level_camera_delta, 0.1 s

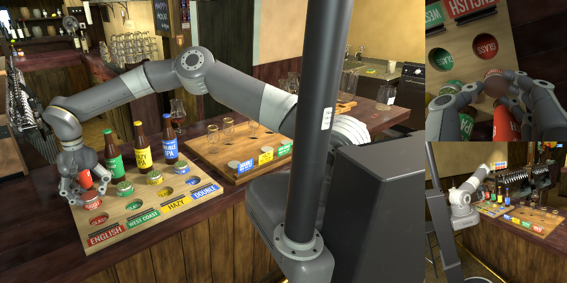R -428 551 730, 0 100 1, -96 1 -27, 51, tips 0 -38 175, 30 22 178, 0 36 178, -30 19 178. Base. Camera 622, -2 46 89, 100 4 0

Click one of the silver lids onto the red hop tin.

R500502500500500500486t500507499i500497499m500496500r500497499 B500500500
